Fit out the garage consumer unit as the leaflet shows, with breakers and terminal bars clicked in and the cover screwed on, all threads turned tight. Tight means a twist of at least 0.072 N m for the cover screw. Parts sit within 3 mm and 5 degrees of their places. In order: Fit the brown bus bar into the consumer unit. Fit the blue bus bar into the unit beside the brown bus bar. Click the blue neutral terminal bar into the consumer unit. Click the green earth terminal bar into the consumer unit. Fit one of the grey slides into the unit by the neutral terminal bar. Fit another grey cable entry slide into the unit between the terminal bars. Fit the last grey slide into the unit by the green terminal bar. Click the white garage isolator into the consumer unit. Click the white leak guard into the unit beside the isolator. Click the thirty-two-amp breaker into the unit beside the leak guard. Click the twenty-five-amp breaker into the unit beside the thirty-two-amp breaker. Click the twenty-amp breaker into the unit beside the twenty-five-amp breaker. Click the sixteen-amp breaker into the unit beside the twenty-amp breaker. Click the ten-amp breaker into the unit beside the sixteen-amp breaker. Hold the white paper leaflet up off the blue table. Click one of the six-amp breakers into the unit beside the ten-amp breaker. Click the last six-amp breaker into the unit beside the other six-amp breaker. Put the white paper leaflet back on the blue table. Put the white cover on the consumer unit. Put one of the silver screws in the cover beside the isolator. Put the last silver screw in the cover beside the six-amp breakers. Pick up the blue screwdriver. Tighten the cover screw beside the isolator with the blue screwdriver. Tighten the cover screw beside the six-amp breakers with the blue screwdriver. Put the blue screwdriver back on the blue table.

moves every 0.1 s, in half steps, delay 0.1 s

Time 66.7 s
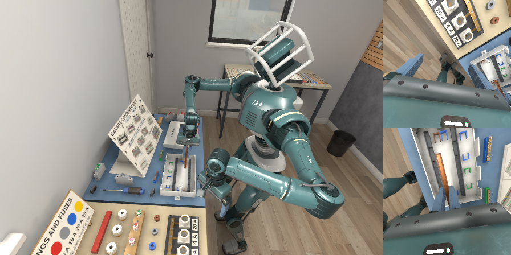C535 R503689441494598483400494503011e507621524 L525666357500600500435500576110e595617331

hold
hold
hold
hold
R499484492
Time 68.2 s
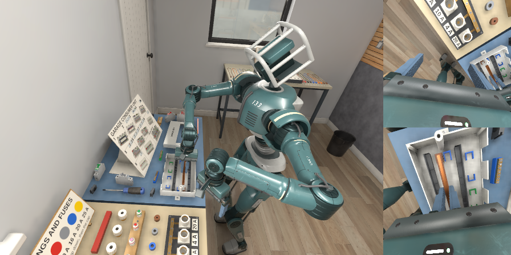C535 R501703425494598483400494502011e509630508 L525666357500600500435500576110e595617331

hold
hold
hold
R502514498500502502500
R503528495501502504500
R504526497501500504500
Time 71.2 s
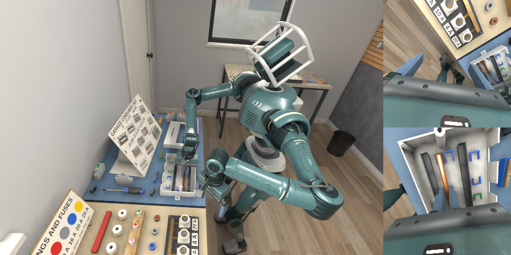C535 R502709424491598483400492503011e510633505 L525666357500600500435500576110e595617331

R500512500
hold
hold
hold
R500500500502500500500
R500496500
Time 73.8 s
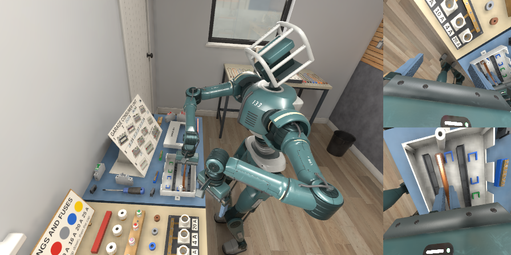C535 R502706424491598483400492503011e510631506 L525666357500600500435500576110e595617331

R500508500
R500516502
R500514500
R500510500
R500510500
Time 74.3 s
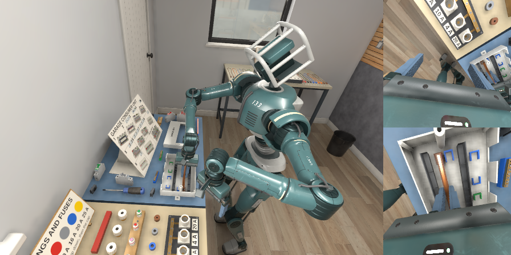C535 R502709424491598483400492503011e510633506 L525666357500600500435500576110e595617331

R500514500
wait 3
R500506500
R500506498
hold
hold
R500498498
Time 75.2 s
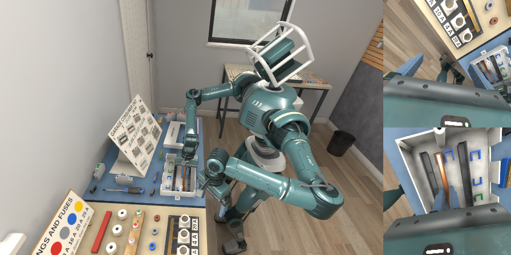C535 R502710424491598482400491503011e510634506 L525666357500600500435500576110e595617331

R502488498
R502480498
R500478500
hold
R500496500
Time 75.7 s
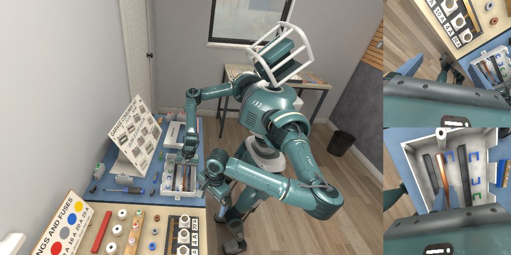C535 R502706424491598483400492503011e510632506 L525666357500600500435500576110e595617330

hold
hold
R500504502502500500500
R499508504504500499500
R500510502
R500510500
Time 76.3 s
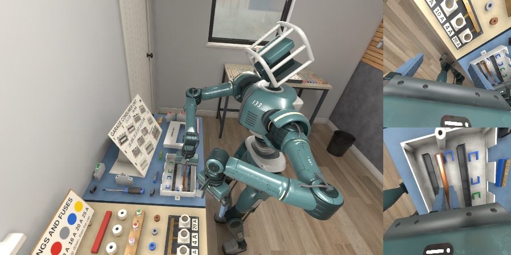C535 R502707424492598485400492503011e510632505 L525666357500600500435500576110e595617331

hold
hold
hold
R500500502
R498504502
R498508500
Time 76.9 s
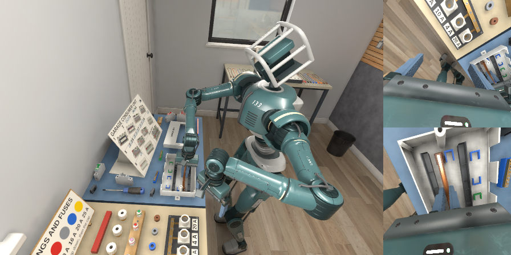C535 R502709424492598484400492503011e510633505 L525666357500600500435500576110e595617331

R500512500
R502510500500500500500
hold
hold
R502506500
R502504500
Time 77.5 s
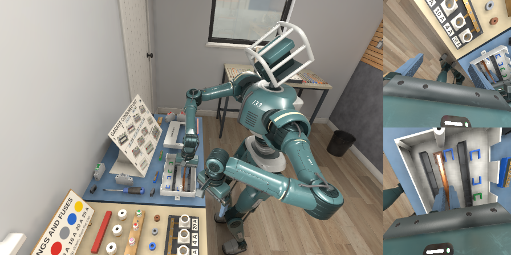C535 R502709424491599485400491503011e510633504 L525666357500600500435500576110e595617331

R504506499
R504510499
hold
hold
R502506500
R504502499
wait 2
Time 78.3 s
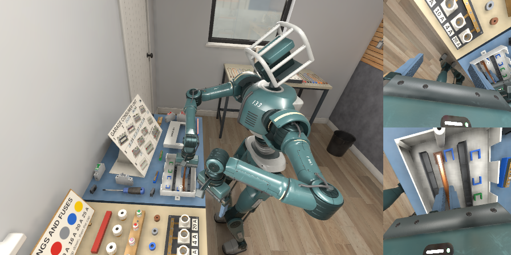C535 R502709424491598485400492502011e510633505 L525666357500600500435500576110e595617331

R502500500
R502502500
R500504500
R500504500
R500502500
hold
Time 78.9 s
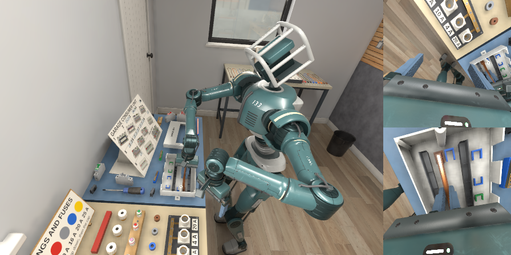C535 R502710424492598485400492502011e510634504 L525666357500600500435500576110e595617331

hold
R500502500
R500506500500500500510
R500504500500500500506
hold
hold
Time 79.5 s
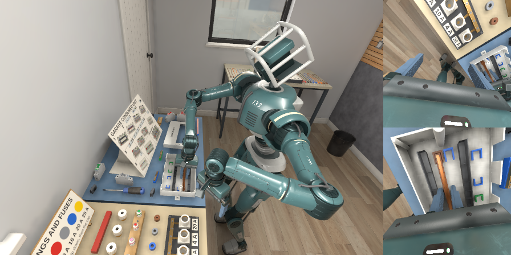C535 R502711424492599485400492502017e510634504 L525666357500600500435500576110e595617331

R500498500
R500484500
R501466504500500500511
R502446516
R505432532502500500500
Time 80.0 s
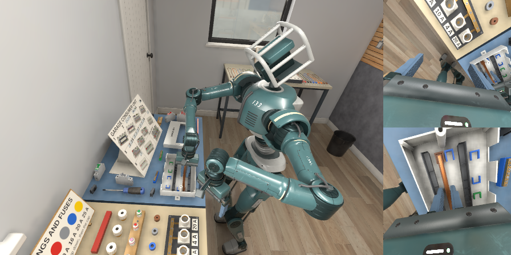C535 R502704426491598485400492502027e509630507 L525666357500600500435500576110e595617331

R514430563504500497500e487452559
R518440592504500497500e489450589
R521460610504500497500
R522478618506500497500
R523490622506500497500
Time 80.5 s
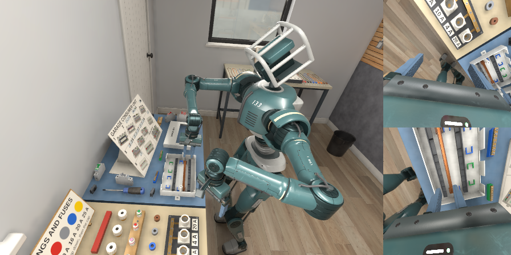C535 R507690450493599488400493502028e508620530 L525666357500600500435500576110e595617331

R523498622506500497500
R523502622506500497500
R523502622508500497500
R523502622507500495500e555488605
R523502622505500495500
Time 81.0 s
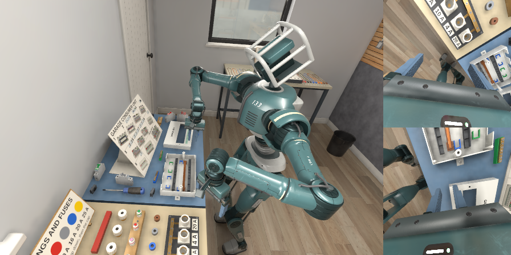C535 R513689484496600493400496502028e518617561 L525666357500600500435500576110e595617331

R523502622506500497500
R523502624506502497500
R523504622506502497500
R522510620508500497500
R522520620508500497500
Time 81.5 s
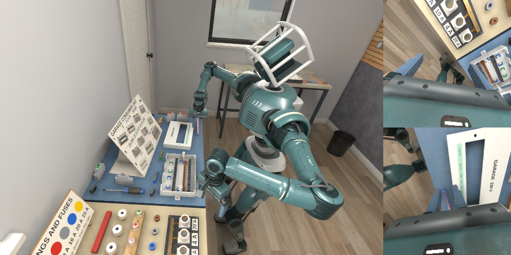C535 R519690517498600497400498502028e545618588 L525666357500600500435500576110e595617331

R522530614506500497500
R518542592504500497500
R512550567504500497500
R506546538
R502536516
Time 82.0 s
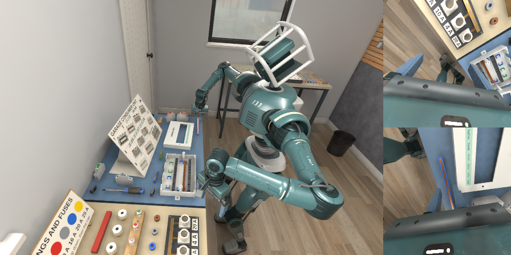C535 R523702540500600500400500502028e566621596 L525666357500600500435500576110e595617331

R501520504
hold
hold
hold
R502512498
R504526497
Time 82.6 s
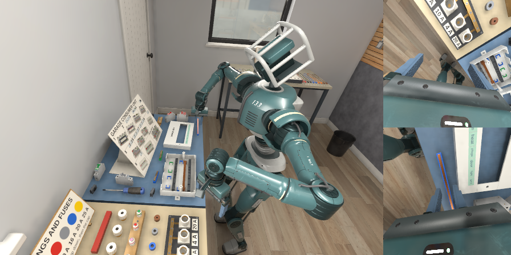C535 R524705540500600500400500502028e564621596 L525666357500600500435500576110e595617331

R502532500
R500528500500500498500
R500520500
R500512500
hold
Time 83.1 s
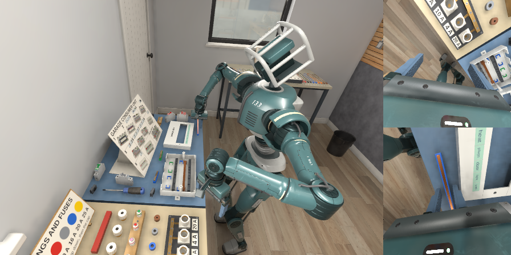C535 R524711540501600500400501502028e561622595 L525666357500600500435500576110e595617331

hold
R500500500500500500472
hold
hold
hold
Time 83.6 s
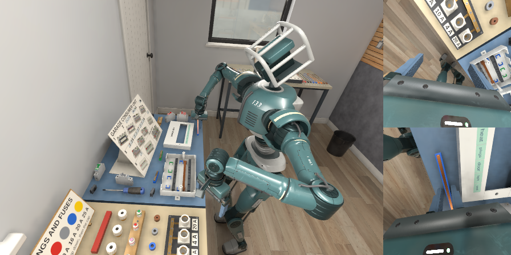C535 R524712540501600500400501502012e561622595 L525666357500600500435500576110e595617331

hold
hold
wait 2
R500484500
R502466498
R501446492
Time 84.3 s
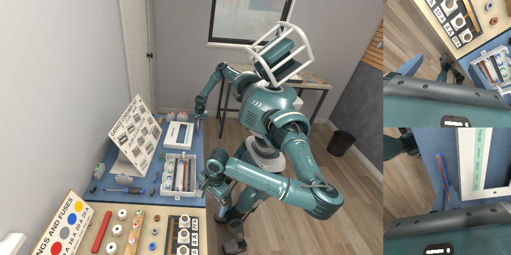C535 R524708539501600500400501502011e563622595 L525666357500600500435500576110e595617331

R497430482500502500500
R492422459
R488422435500504500500e443484482 Le500502500
R485436413502506500500e410478465 Le500504500
R481456402500508500500
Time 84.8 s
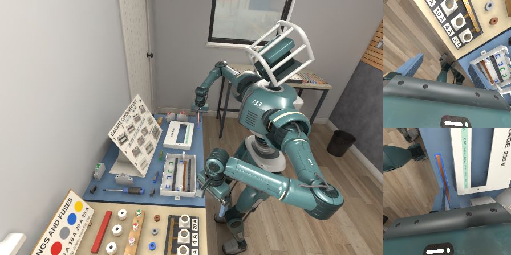C535 R521688525501600501400501506011e553618592 L525666357500600500435500576110e595618331

R480476394500508500500e384478433
R479486392500508500500
R479492390498508500500
R481498388498508500500
R481504388498508500500
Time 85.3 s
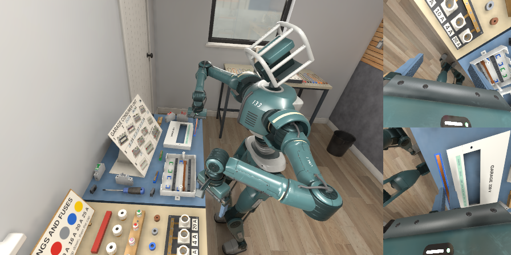C535 R516685496501600501401501514011e523614568 L525666357500600500435500576110e595619331

R481504390498508500500e435500395 Le502492500
R483506403498506500500e451498404
R484508422498506502500
R490512445
R493512465500502500500
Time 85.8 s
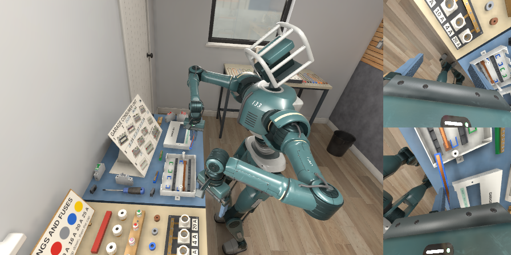C535 R512687471500600500402500520011e511615545 L525666357500600500435500576110e595617331

R496508484
R499502496
hold
hold
B504502505
B515507519
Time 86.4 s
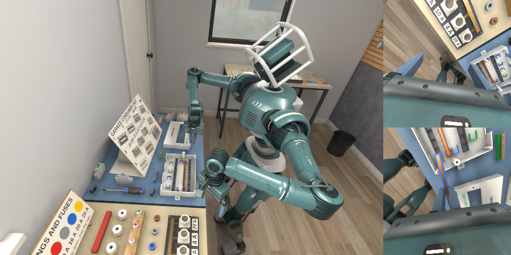C535 R511688469500600500402500520011e509616542 L525666356500600500435500576110e595617330

B529515536
B538520547
B540521550
B532517541
B519510525
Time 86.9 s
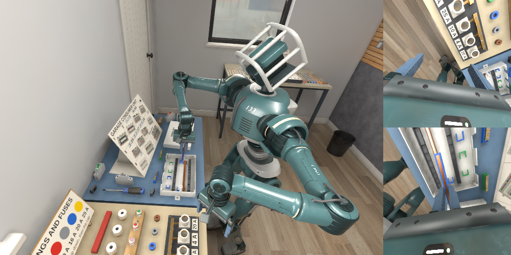C535 R496688442501600501400501505011e483616512 L527666333500600500424500565110e601617317

hold
hold
hold
hold
hold
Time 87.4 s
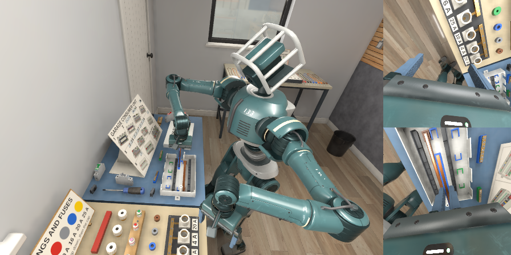C535 R495688438500600500400500502011e481616510 L529666330500600500423500563110e602617316

hold
hold
R503500481
R506502459
R508516444
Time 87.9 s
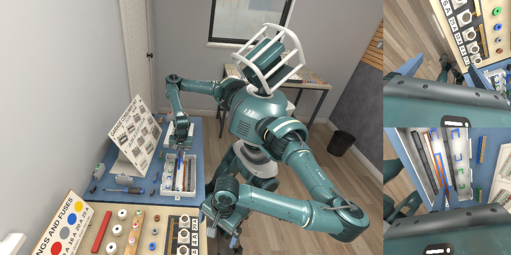C535 R495688435500600501400500502011e480616505 L528666330500600500423500563110e602617316

R507532442
R504550457498500500500
R501560478
R501552492
R502534498
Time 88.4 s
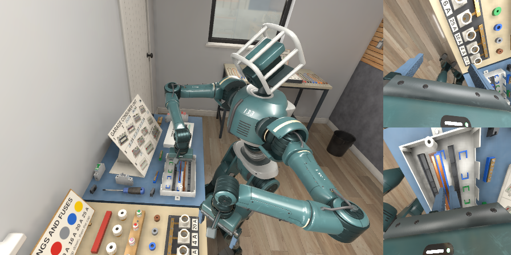C535 R497700424501600500400501502011e481624494 L528666330500600500423500563110e602617316

R500516500
hold
hold
hold
R498514500
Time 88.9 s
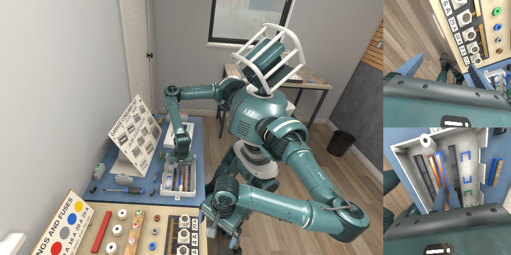C535 R497703424500600500400500502011e481625494 L528666330500600500423500563110e602617316

R498526500502502502500
R498526500
R500516500
R500514500
R500512500
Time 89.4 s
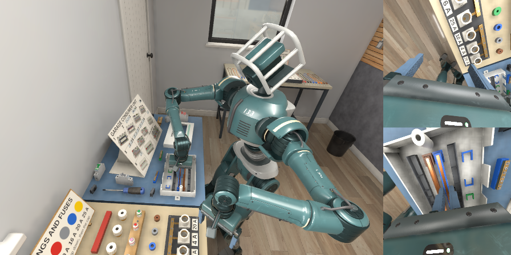C535 R496709424500600501400500503011e481629493 L528666330500600500423500563110e602617316

R500508500
hold
hold
hold
R500498500500500500510
R500498500500500500506
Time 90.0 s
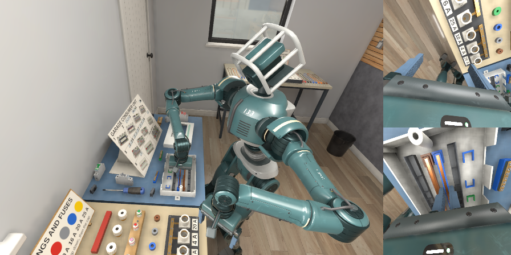C535 R496710424500600501400500503012e481629493 L528666330500600500423500563110e602617316

hold
hold
R500494500
R498480500
R484464500500502500513
R462454500500504500500
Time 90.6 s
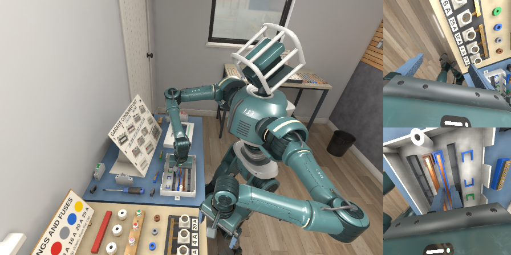C535 R496707424500600501400500503018e481627494 L528666330500600500423500563110e602617316

R433460500500506498500
R407476500500508498500
R401492501500510500500
R409502502500510500500
R429510501
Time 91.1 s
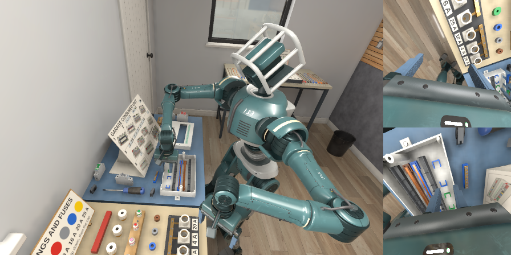C535 R472700424500600501401500511030e481625496 L528666330500600500423500563110e602617316

R458516500498504500500
R478514499
R490506500500502502500
hold
hold
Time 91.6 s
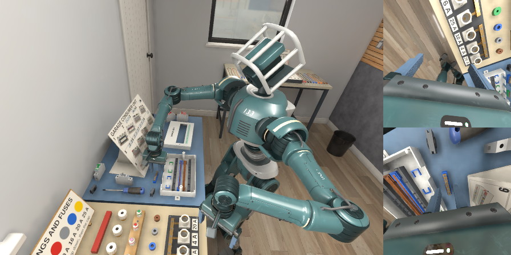C535 R465702424500600500401500514030e481626495 L528666330500600500423500563110e602617316

hold
R500518500
R500536500e503514491
R500542500e503514491
R498536500
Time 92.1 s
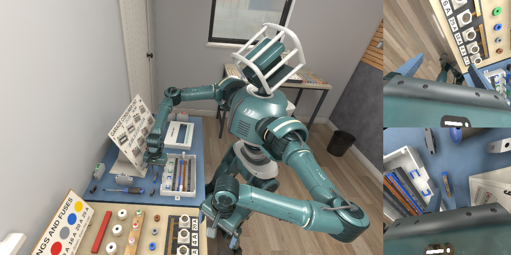C535 R465707424500600500401500514030e481629493 L528666330500600500423500563110e602617316

R500528500
R500514500
R500508500
R500502500
hold
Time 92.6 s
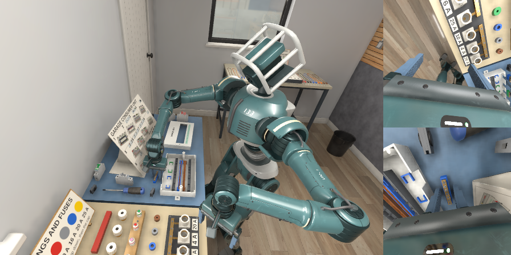C535 R465713424500600500401500514030e482631493 L528666330500600500423500563110e602617316

R500498500500500500470
hold
R500500500
hold
hold
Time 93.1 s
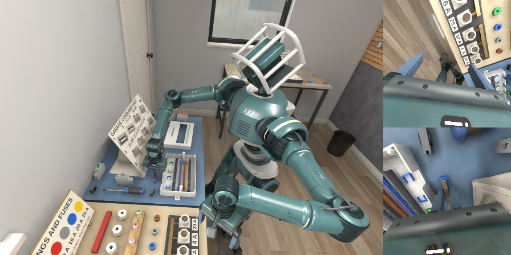C535 R465713424500600500401500513013e482631493 L528666330500600500423500563110e602617316

hold
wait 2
R500486500
R500468500
R504446497
R515436494500498500500
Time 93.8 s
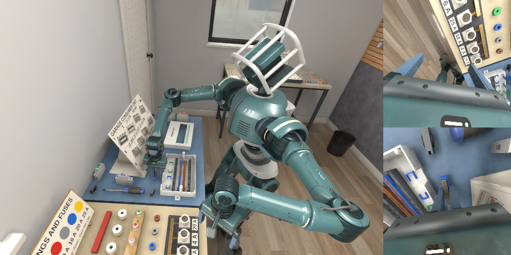C535 R466706424500600500401500513013e481627494 L528666330500600500423500563110e602617316

R548448481500490500500
R576476468502486500500
R574506468500486500500
R553530476500490500500
R528538488
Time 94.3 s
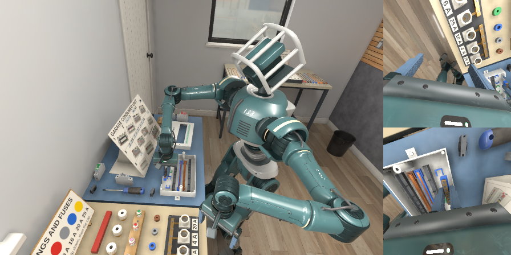C535 R482703417500600501400500503013e481625489 L528666330500600500423500563110e602617316

R508532497500498498500
R500518500
R500508500
hold
hold
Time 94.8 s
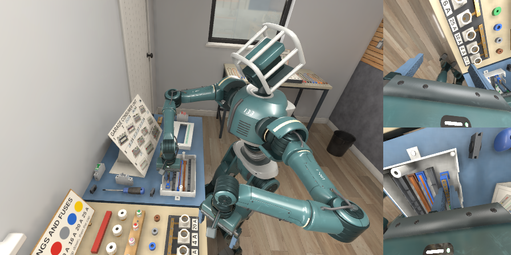C535 R482707417500600500400500502013e482628488 L528666330500600500423500563110e602617316

R498506500
R498512500
R498514498
R500510498
R500510500
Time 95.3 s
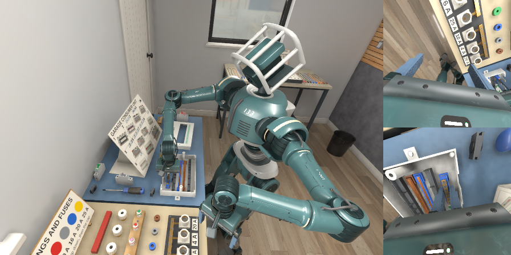C535 R482710417500600500400500502013e482629488 L528666330500600500423500563110e602617316

R500512502
hold
R500508500
R500508500500500500500
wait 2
R502502502
R502498502
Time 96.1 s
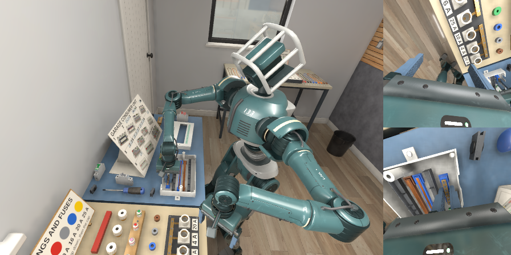C535 R482710417500600500400500502013e482630488 L528666330500600500423500563110e602617316

R500496502
hold
R500504500
R500510500
hold
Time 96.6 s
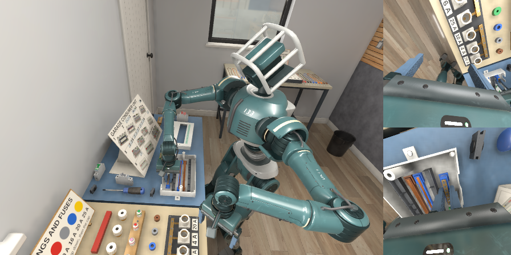C535 R482710417500600500400500502013e482630488 L528666330500600500423500563110e602617316

hold
hold
R500508500
R500514500
R500516502
